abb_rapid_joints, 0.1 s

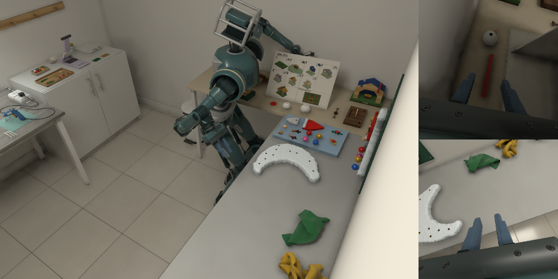R joints -46 29 97 129 -99 94 -8, 166 -572 228, 63 -22 -74, -34 -94 0, 25. L joints 33 103 -63 105 -78 25 -13, 404 514 80, 56 -10 -82, -19 -98 -1, 50. Torso joints 358. Base. Camera 520 -1524 1148, -32 70 -64, 93 37 -6
T_ROB_R: MoveAbsJ [-46.1,29.2,96.9,129.1,-98.9,93.7,-8.0], vmax, fine, tool0;
T_ROB_R: g_MoveTo 25.2;
T_ROB_L: MoveAbsJ [32.7,103.3,-62.6,105.5,-77.9,24.7,-13.3], vmax, fine, tool0;
T_ROB_L: g_MoveTo 49.8;
Set_torso [358.2];
Set_base [0.0,0.0,0.0];

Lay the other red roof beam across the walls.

T_ROB_R: MoveAbsJ [-46.2,29.2,96.9,129.2,-98.9,93.7,-7.9], vmax, fine, tool0;
T_ROB_L: MoveAbsJ [32.2,101.8,-62.0,104.5,-79.3,25.0,-12.3], vmax, fine, tool0;
T_ROB_L: g_MoveTo 28.8;
